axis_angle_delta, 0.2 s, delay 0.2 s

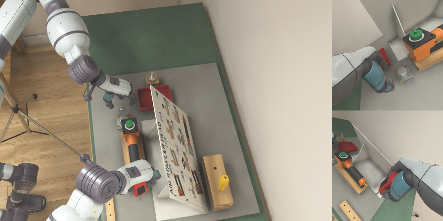R 731 -126 272, 0 1 -100, 84 54 1, 35, tips 22 29 153, 29 85 154, 5 85 154. L 623 275 80, 0 -4 -100, -97 -23 1, 38, tips 21 -18 153, 21 -98 155, 9 -54 92. Base. Camera 816 -545 1465, -1 50 -87, 100 4 2

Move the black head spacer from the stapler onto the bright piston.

right position: 0.1 -0.1 0.0; gripper: 2.1; thumb: 0.3 3.6 -1.3; index: 0.0 -2.5 -0.8; middle: 0.1 -1.2 -0.4
left position: 2.3 -6.1 7.1; rotation: 0.87 -0.49 0.00 0.7; gripper: 4.5; thumb: 0.0 0.6 0.0; index: 0.0 -0.5 0.0; middle: 0.0 0.0 0.0
base: 0.0 0.0 0.0
